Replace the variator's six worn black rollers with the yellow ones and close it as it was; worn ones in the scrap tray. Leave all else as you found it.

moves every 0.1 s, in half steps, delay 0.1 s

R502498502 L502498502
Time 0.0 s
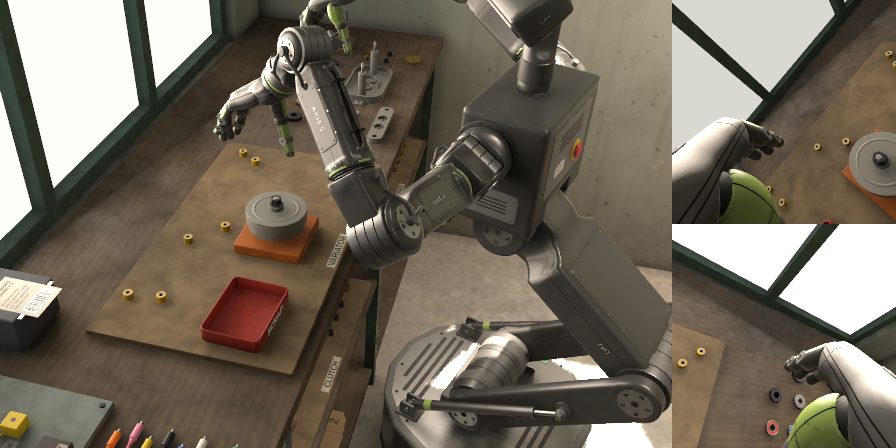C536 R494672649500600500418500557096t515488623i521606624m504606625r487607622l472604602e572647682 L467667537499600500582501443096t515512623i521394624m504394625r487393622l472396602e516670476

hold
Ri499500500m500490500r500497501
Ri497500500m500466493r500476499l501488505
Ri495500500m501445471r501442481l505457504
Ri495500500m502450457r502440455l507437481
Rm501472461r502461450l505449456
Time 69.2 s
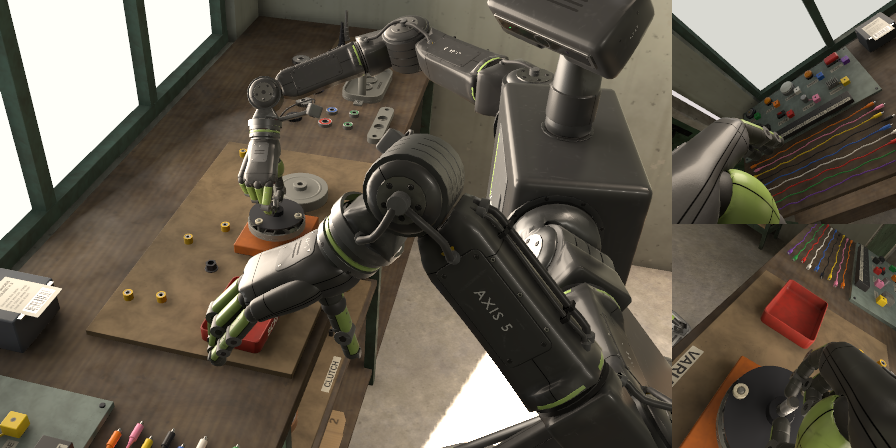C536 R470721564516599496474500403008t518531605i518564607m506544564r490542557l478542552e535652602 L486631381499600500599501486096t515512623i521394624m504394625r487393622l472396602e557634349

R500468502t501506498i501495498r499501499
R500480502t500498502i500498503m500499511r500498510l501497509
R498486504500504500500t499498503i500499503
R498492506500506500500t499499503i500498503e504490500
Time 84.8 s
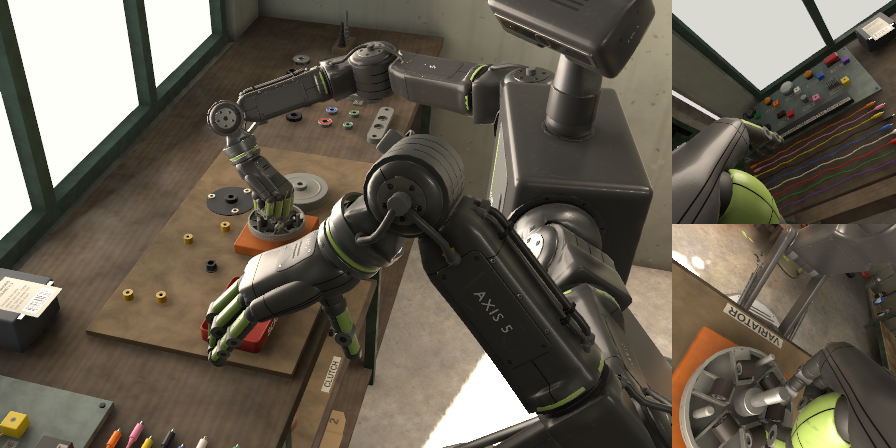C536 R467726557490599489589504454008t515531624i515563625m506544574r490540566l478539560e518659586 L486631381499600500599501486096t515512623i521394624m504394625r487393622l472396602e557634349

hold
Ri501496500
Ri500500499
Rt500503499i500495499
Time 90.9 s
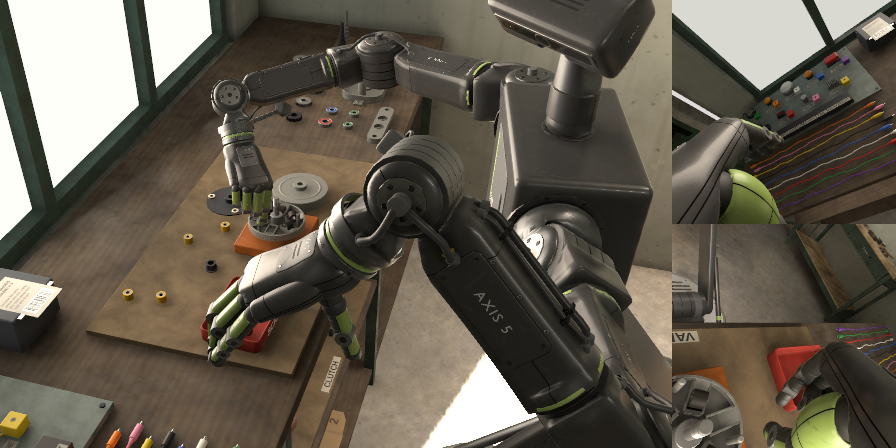C536 R462716551494599492543496410008t515530624i516563626m507544574r490540566l479539560e522656591 L486631381499600500599501486096t515512623i521394624m504394625r487393622l472396602e557634349

R503516544498500502500
R502506518
R502502506
hold
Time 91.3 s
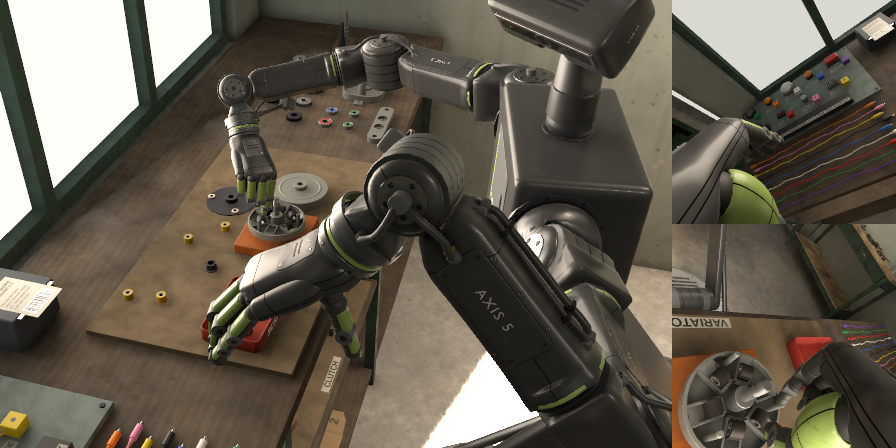C536 R462719562492599490543494410008t515530624i516563626m507544574r490540566l479539560e524658593 L486631381499600500599501486096t515512623i521394624m504394625r487393622l472396602e557634349

hold
R502504500
R502512500
R502522500
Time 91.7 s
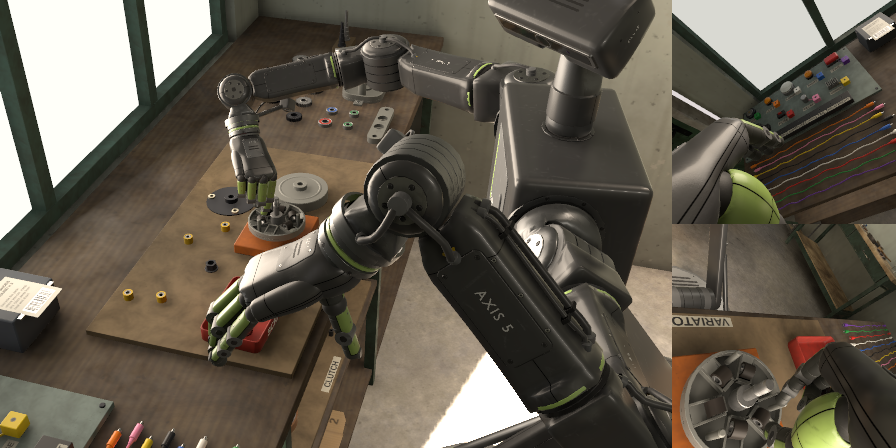C536 R462720562492599490543495410008t515530624i516563626m507544574r490540566l479539560e524658592 L486631381499600500599501486096t515512623i521394624m504394625r487393622l472396602e557634349

R502526500
R502522502
R502510502
R502504500
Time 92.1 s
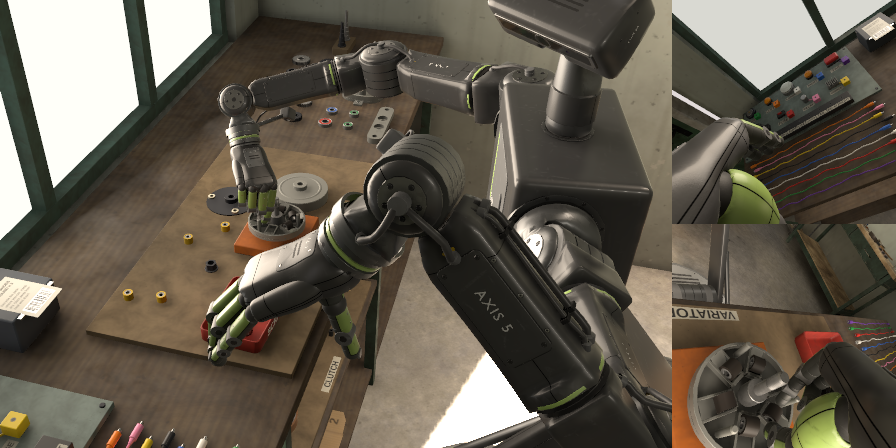C536 R462725562492599490543495410008t515530624i516563626m507544574r490540566l479539560e524661591 L486631381499600500599501486096t515512623i521394624m504394625r487393622l472396602e557634349

R502500500
hold
Rt499504500i500495500
hold
Rt500504500i501494500
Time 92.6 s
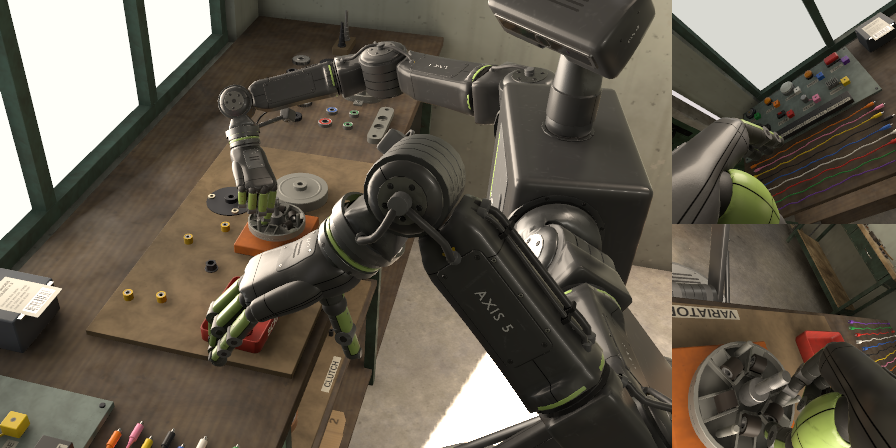C536 R462725562492599490543495410007t515531624i516562626m507544574r490540566l479539560e523661591 L486631381499600500599501486096t515512623i521394624m504394625r487393622l472396602e557634349

Rt500499500i500498499
Rt501504499i501494498m499500499r500500499l500501499
Rt501507498i501492497m500500497r500500497l501500497
hold
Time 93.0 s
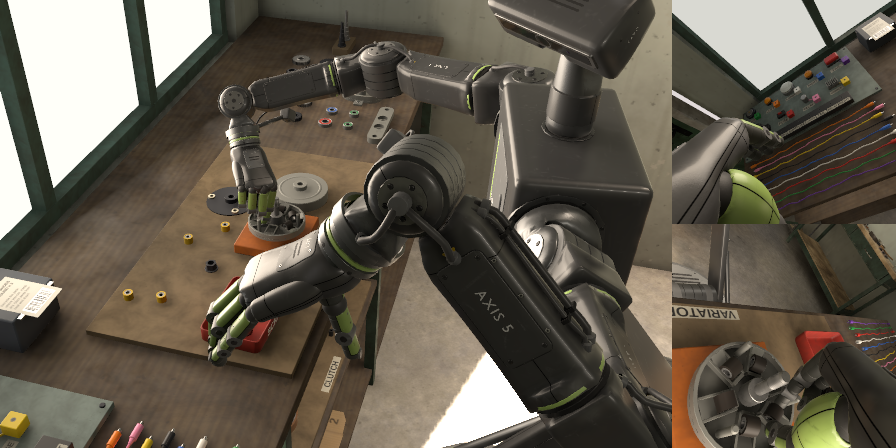C536 R462725562492599490543495410004t515532624i516559625m507544574r490540566l478539559e523661591 L486631381499600500599501486096t515512623i521394624m504394625r487393622l472396602e557634349

Rm500500497r500500497l501501497
Rm500500497r500500497l501501497
Rm500500497
Rm500500497r500500497l500500498
hold
R502492502m500500497r500501498l500501498
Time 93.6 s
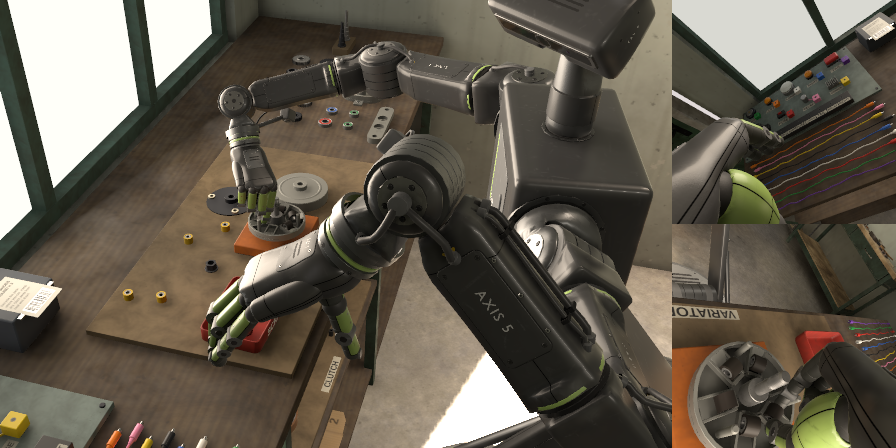C536 R462725562492599490543495410003t515533624i516558625m507544568r490540560l479540554e523661591 L486631381499600500599501486096t515512623i521394624m504394625r487393622l472396602e557634349

R502484502
R502474500
R502466498m500500498r500501499
R498458484
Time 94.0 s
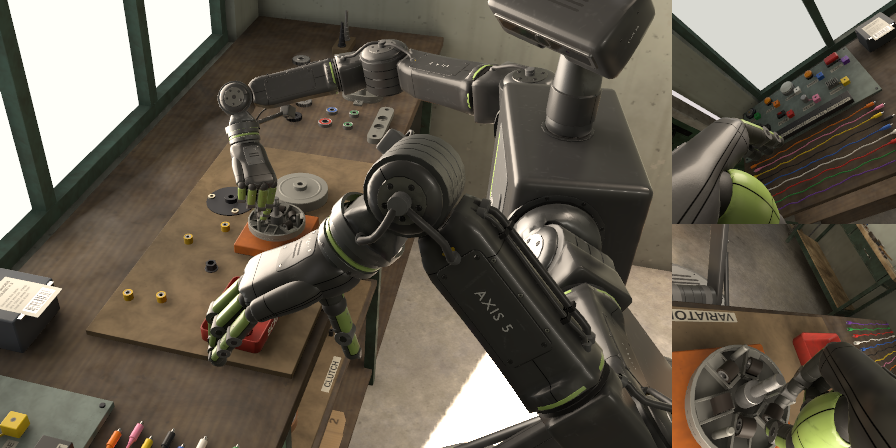C536 R462723562492599490543495410003t515533624i516558625m507544566r490541559l479541553e524660592 L486631381499600500599501486096t515512623i521394624m504394625r487393622l472396602e557634349

R495452466502502498500e494472496
R491452442504504498500e488470490
R488456420504504498500e478478480 L502498500
R486470404504504496500e471488469
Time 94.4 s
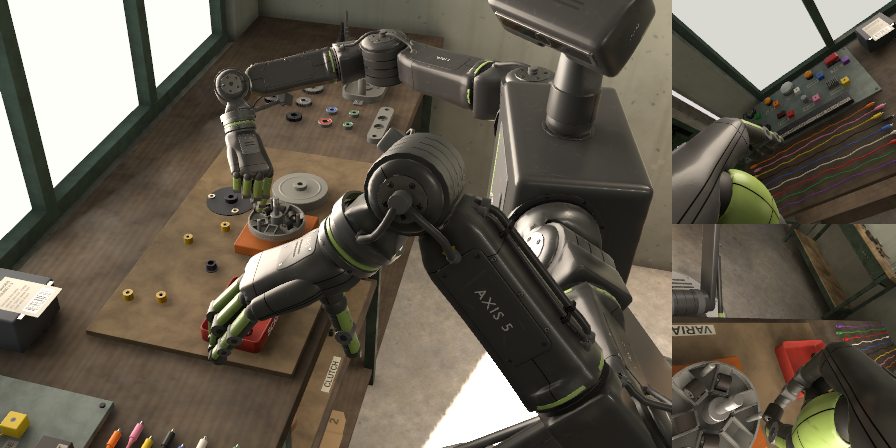C536 R461713555492599492541496409003t515533624i516558625m507544564r490542558l479541552e523655591 L486631381499600500599501486096t515512623i521394624m504394625r487393622l472396602e557634349

R484482400e461490459
R484496398502502498500
R486504400504504496500
R486514402
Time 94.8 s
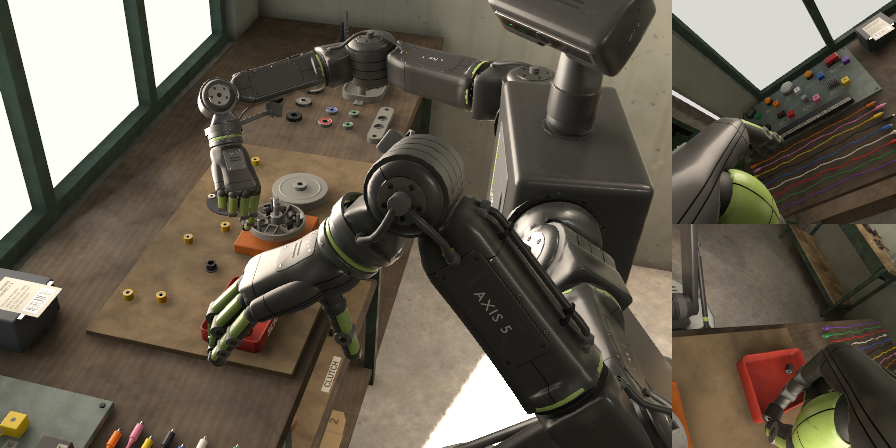C536 R457709530496600495539498408003t515533624i516558625m507544564r490542558l479541552e513653580 L486631381499600500599501486096t515512623i521394624m504394625r487393622l472396602e557634349

R486524404502504498500e465510439
R486536408502504498500e465512433
R486546416504504498500
R490562428
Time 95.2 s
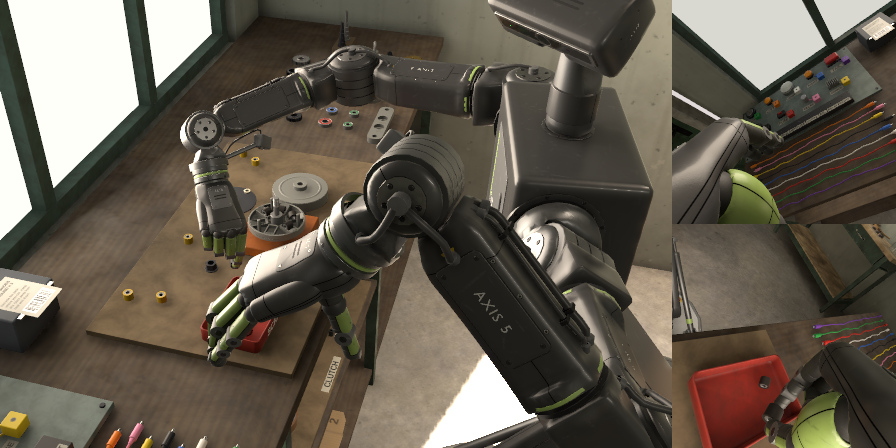C536 R454715512498600498537499407003t515533624i516558625m507544564r490542558l479541552e507655569 L486631381499600500599501486096t515512623i521394624m504394625r487393622l472396602e557634349

R493572444502502498500
R495570466
R500558484500502500500
R502536496
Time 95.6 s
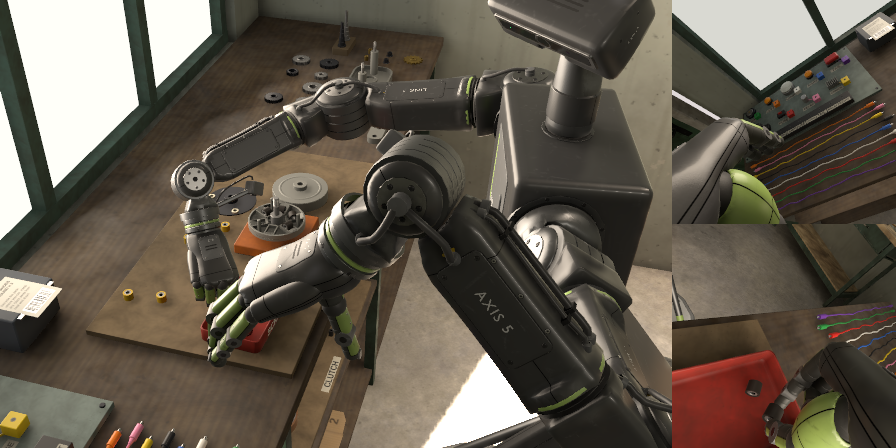C536 R452730499500600500535500406003t515533624i516558625m507544564r490542558l479541552e503664555 L486631381499600500599501486096t515512623i521394624m504394625r487393622l472396602e558633349

R502518500t501505499i501495499
Rt500502500i500498500
Rt500499500i500501500
Rt500497500i499503500
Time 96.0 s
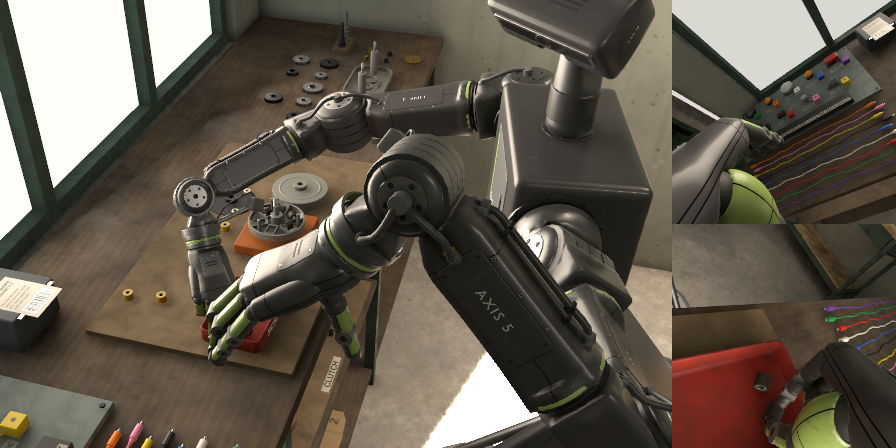C536 R451735498500600500534499406004t515532624i516558626m507544564r490542558l479541552e503668553 L486631381499600500599501486096t515512623i521394624m504394625r487393622l472396602e558633349

hold
R502498502
Rt501500500i500503500m500500502r500500502l500499502
Rt500501500r500499504l500498503
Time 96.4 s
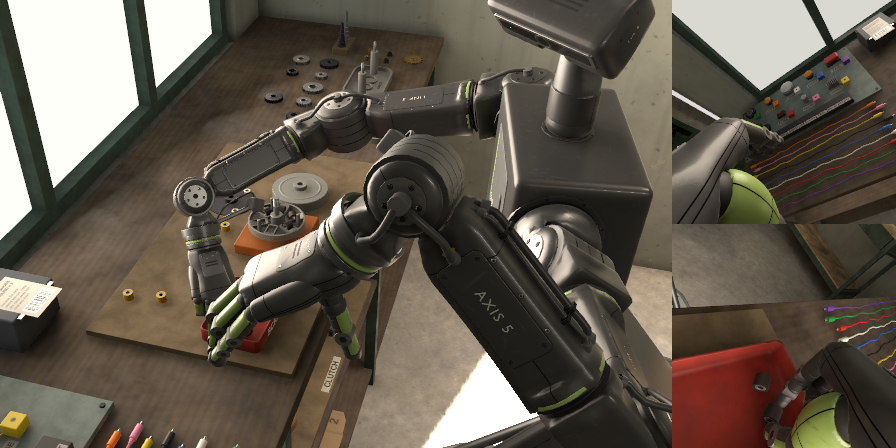C536 R451735498500600500534500406008t515530624i515561626m507544564r490542558l479541552e503668553 L486631381499600500599501486096t515512623i521394624m504394625r487393622l472396602e558633349

Rm500499507l500499505
Rm500500505r500500504
Rt500499500m500500504r500500503l500500503
Rt500499500m500500502
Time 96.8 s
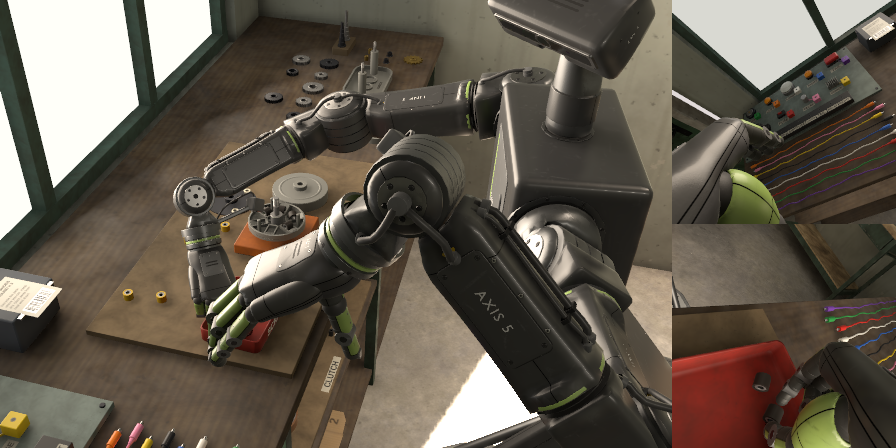C536 R451735498500600500534500406008t515531624i516564626m507543570r490541562l478539557e503668553 L486631381499600500599501486096t515512623i521394624m504394625r487393622l472396602e558633349

Rm499499503r500500502l500500502
Rm499500502r500500502
Rm500500502
R502494502r500499501
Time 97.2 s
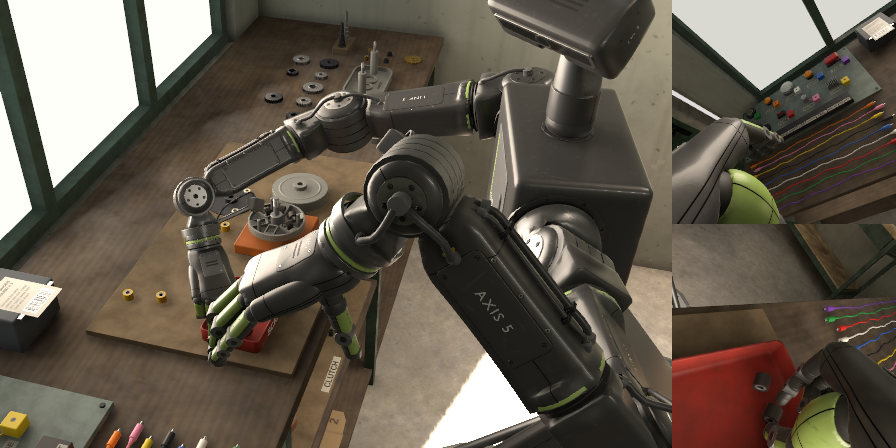C536 R451735498500600500534500406009t515530624i516564626m506543573r490541565l478539559e503668553 L486631381499600500599501486096t515512623i521394624m504394625r487393622l472396602e558633349

R502486502
R502464506e498472512
R504438516t500501500
R509418534500502500500
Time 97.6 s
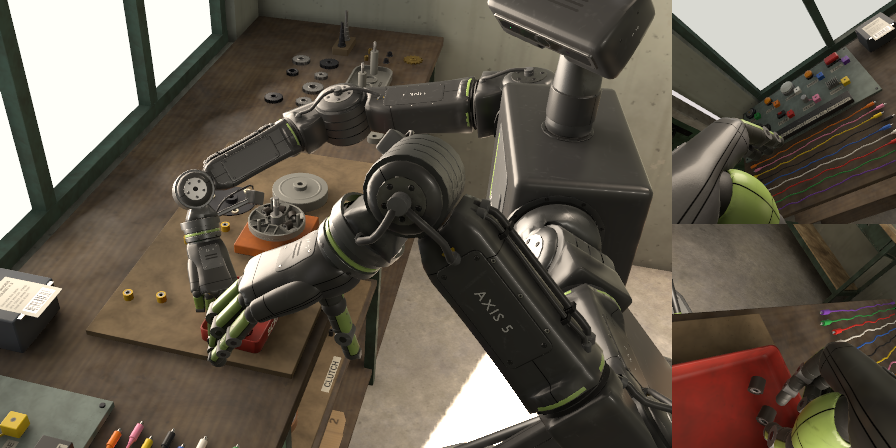C536 R451730499500600500535500406009t515530624i516564626m507543574r490540566l478539560e503665555 L486631381499600500599501486096t515512623i521394624m504394625r487393622l472396602e558633349

R513410556500502500500
R516418580500506500500
R518432596500510500500e534458579
R522450608500516500500e548464587
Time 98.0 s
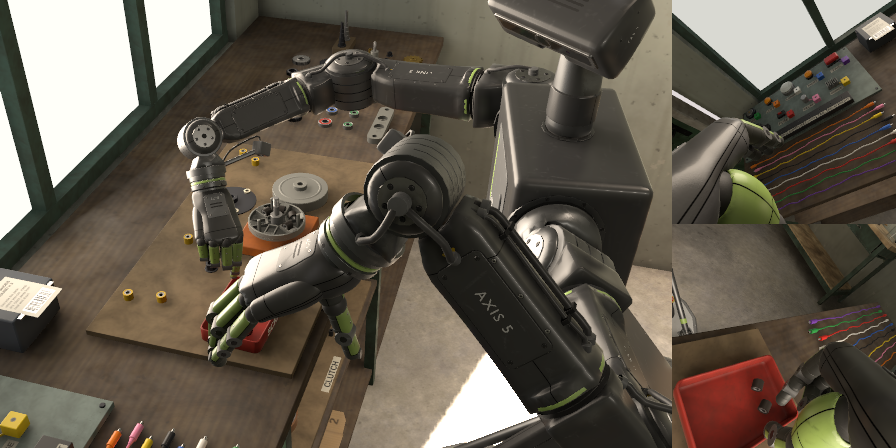C536 R454712512499600500531500405008t515531624i516564626m507543574r490540566l478539560e506655568 L486631381499600500599501486096t515512623i521394624m504394625r487393622l472396602e558633349

R524464614500522502500e556476589
R524480618500532504500e570486591
R525490620500544504500e582490588
R524502616502558504500e592494584
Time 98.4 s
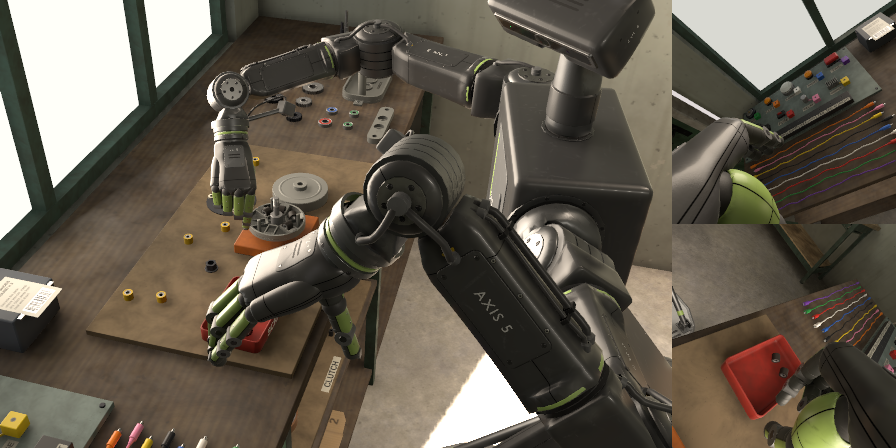C536 R458706538497600500511501401008t515531624i516564626m507543574r490540566l478539560e519649588 L486631381499600500599501486096t515512623i521394624m504394625r487393622l472396602e557634349

R522512608504570506500e598494574
R520520596504576508500e595494562
R518528582506580508500e583494546
R513536560506580506500e565492531
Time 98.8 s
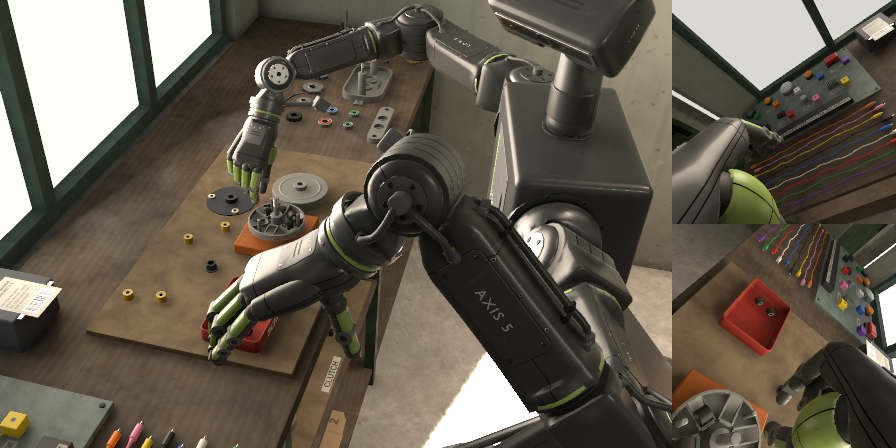C536 R463710560494600506458503409008t515531624i516564626m507543574r490540566l478539560e540648605 L486631381499600500599501486096t515512623i521394624m504394625r487393622l472396602e557634349

R509540542506574506500
R507534526506560504500
R502524514504542504500
R500514506502524502500
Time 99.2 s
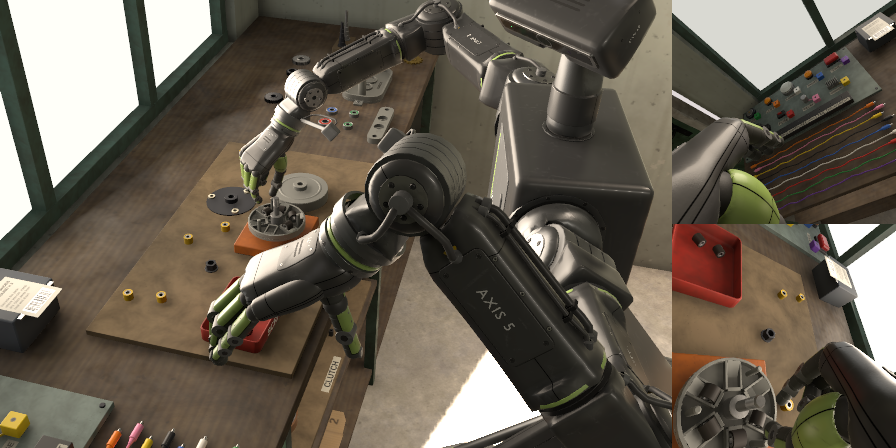C536 R464717569495599513420504440008t515531624i516564626m507543574r490540566l478539560e550647609 L486631381499600500599501486096t515512623i521394624m504394625r487393622l472396602e558633349

R502506502
hold
hold
R502500502
R502506502
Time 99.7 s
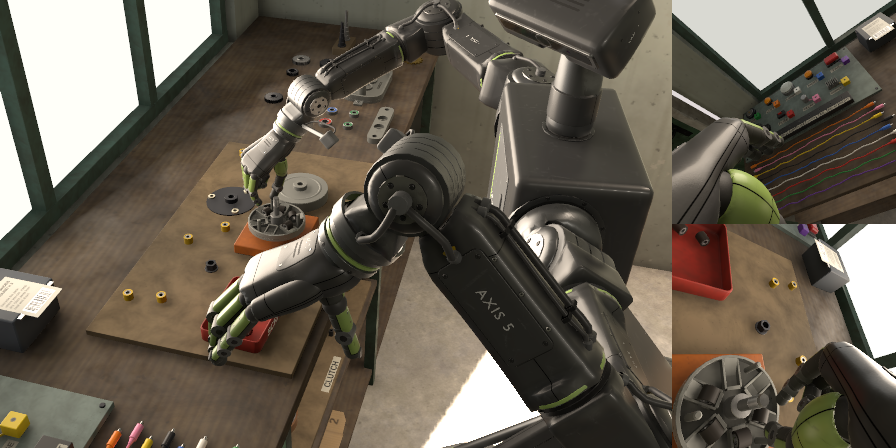C536 R464719569496599514416504446008t515531624i516564626m507543574r490540566l478539560e550647609 L486631381499600500599501486096t515512623i521394624m504394625r487393622l472396602e558633349

R502514502
R500522502
R500526502
R502520500
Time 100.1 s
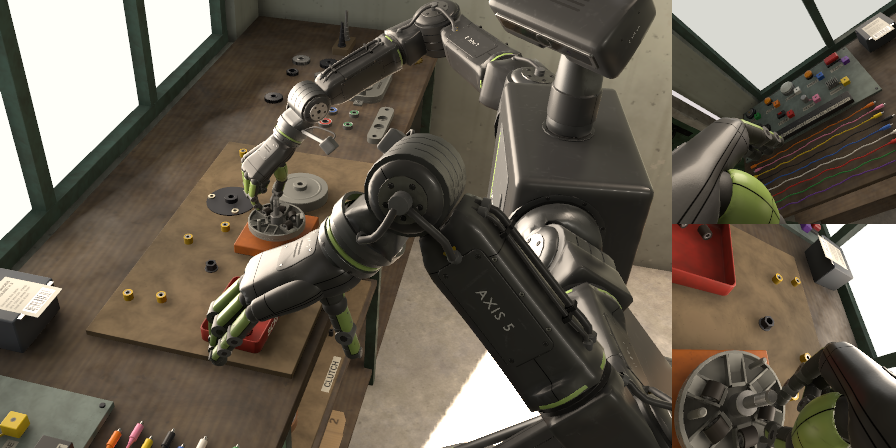C536 R464724570496599514416504446008t515531624i516564626m507543574r490540566l478539560e549648609 L486631381499600500599501486096t515512623i521394624m504394625r487393622l472396602e558633349

R502512500500500502500
hold
hold
hold
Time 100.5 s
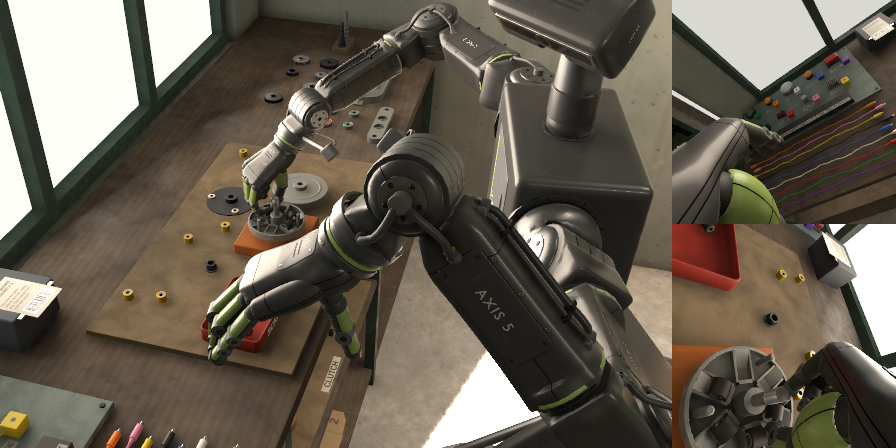C536 R464726570495599514416503446008t515531624i516564626m507543574r490540566l478539560e549649609 L486631381499600500599501486096t515512623i521394624m504394625r487393622l472396602e558633349

Rt500505500i500494500
hold
Ri500494500
Rt500501500
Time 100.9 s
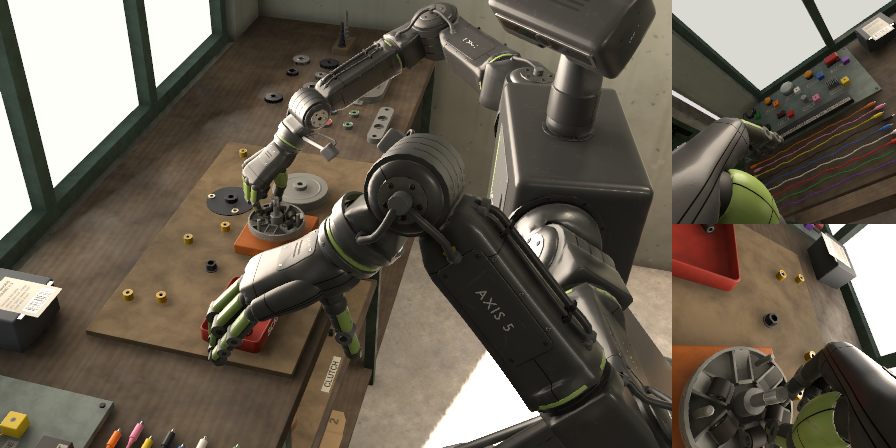C536 R464725570495599514416503446003t515533625i515561626m507543574r490540566l478539560e549649609 L486631381499600500599501486096t515512623i521394624m504394625r487393622l472396602e558633349

Rt500505498i501493497m500500499r500500498l501500499
Rt501507498i502491497m500500497r500500497l501500497
Rt501510497i502490497
Ri501491498m500500497r500500497
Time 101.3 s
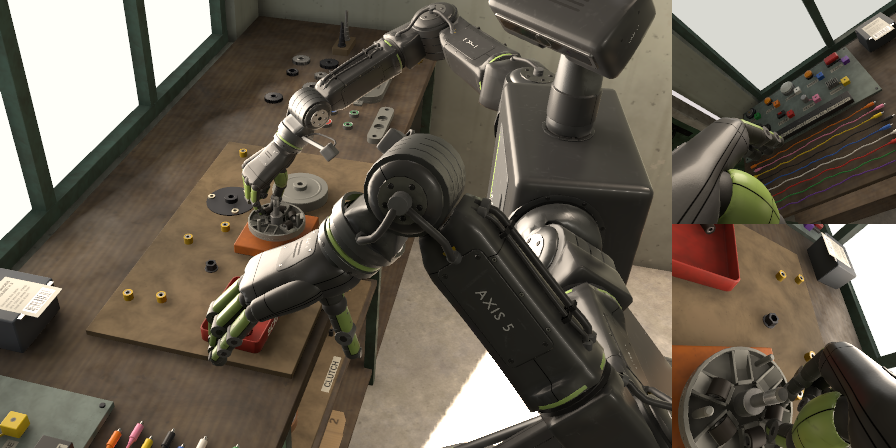C536 R464725570495599514416503446002t515534624i516559626m507543572r490540564l479539558e549649609 L486631381499600500599501486096t515512623i521394624m504394625r487393622l472396602e558633349

Rt501509498m500500497r500500497l500500498
Rt501508498m500500497l500500498
Rm500500497r500500497l500500498
R502496502m500500497l500501498
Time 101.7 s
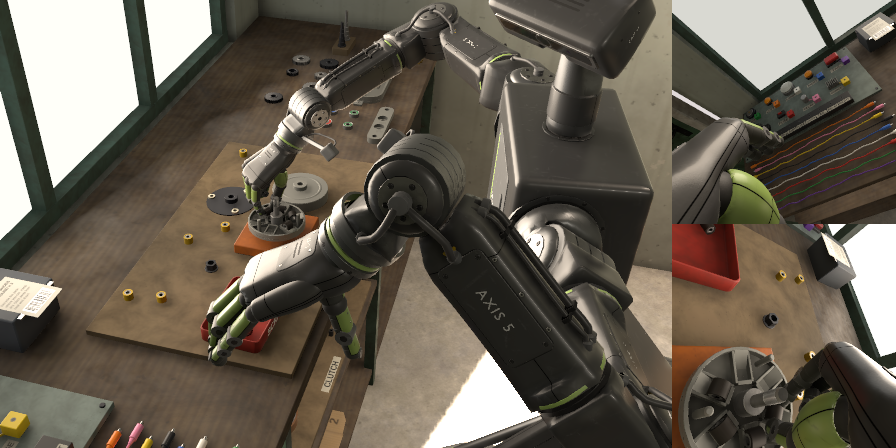C536 R464725570495599514416503446002t515534624i516559626m507543569r491540561l479539555e549649609 L486631381499600500599501486096t515512623i521394624m504394625r487393622l472396602e558633349

R502490502
R502470500m500501498r499501498l500501498
R502444496
R502420486e508470502
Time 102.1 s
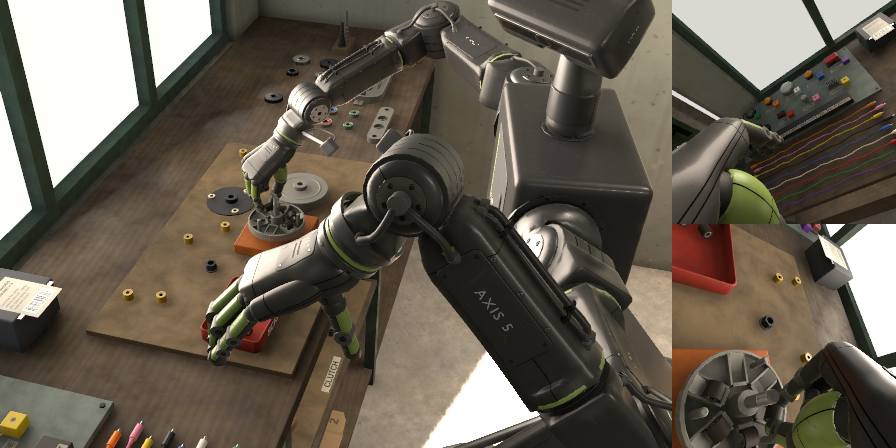C536 R464721570495599514416503446002t515534624i516559626m507544566r490540558l478541553e550648609 L486631381499600500599501486096t515512623i521394624m504394625r487393622l472396602e558633349

R499404476498500498500m500500499r500502499
R499404460496498498500
R499412440496498498500
R498426422496500498500
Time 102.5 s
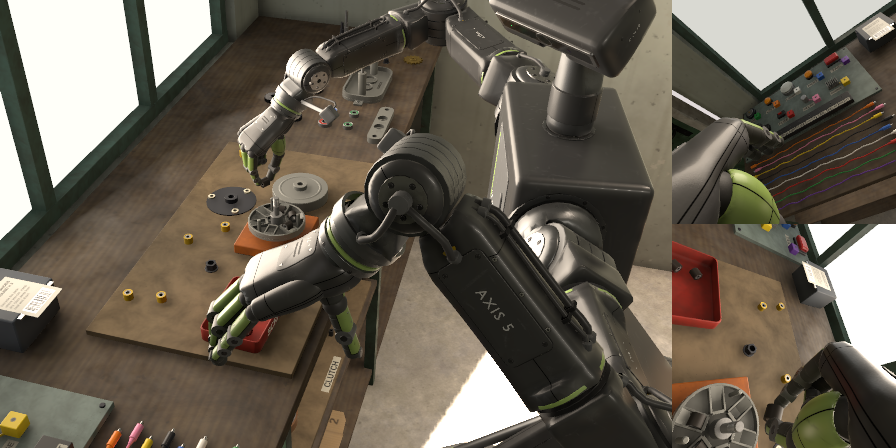C536 R464702563495599512416503445002t515534624i516559626m507544565r490542557l478541552e551642609 L486631381499600500599501486096t515512623i521394624m504394625r487393622l472396602e557634349

R498444410494500498500e455466475
R498464402494498498500
R498482396494498498500
R500504394494498498500
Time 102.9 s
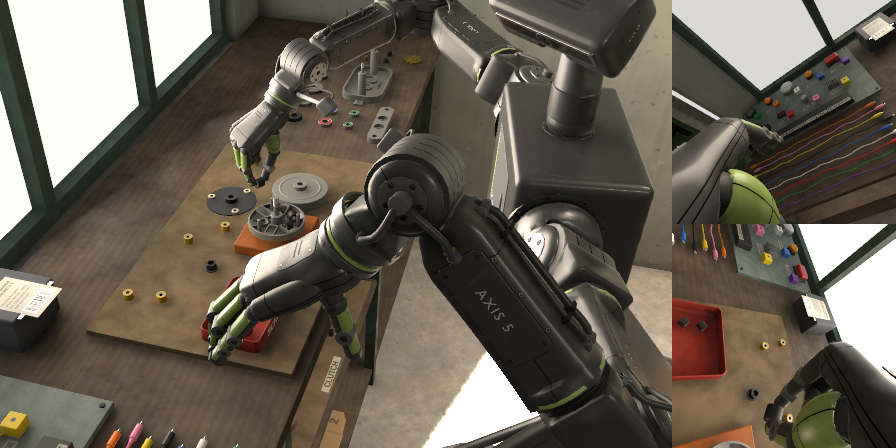C536 R464691542497600508417502444002t515534624i516559626m507544565r490542557l478541552e542636605 L486631381499600500599501486096t515512623i521394624m504394625r487393622l472396602e557633349

R500524396494498498500e435492453
R498542404494498498500
R500558414494498498500
R500574426
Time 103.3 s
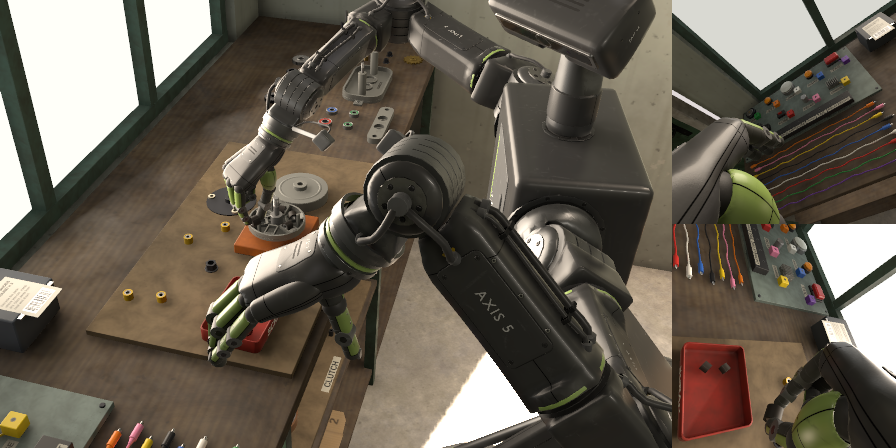C536 R463698519499600504418502443002t515534624i516559626m507544565r490542557l478541552e528634595 L486631381499600500599501486096t515512623i521394624m504394625r487393622l472396602e558633349

R501586438496500500500
R501596452496500500500
R501600466496500500500e469560471
R504596480496498500500e481560476
